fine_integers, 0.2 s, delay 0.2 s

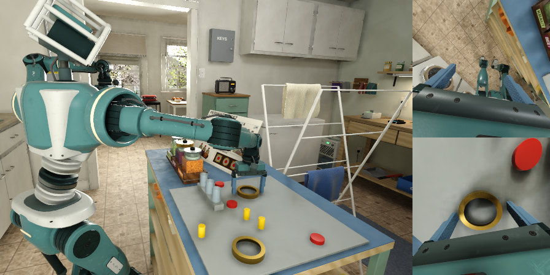R 418 -518 23, 0 0 -100, -64 76 0, 110. L 352 221 288, 0 0 -100, 0 -100 0, 110. Base. Camera -436 -784 469, 85 46 -25, 49 -87 3
41775,-51796,2342,10760,-29481,-56,10955,35227,22124,28773,31411,-3,2,11000,0,0,0

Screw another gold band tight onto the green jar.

41763,-51801,2265,10757,-29488,-46,6955,35220,22127,28773,31410,-2,1,11000,-4,-4,1
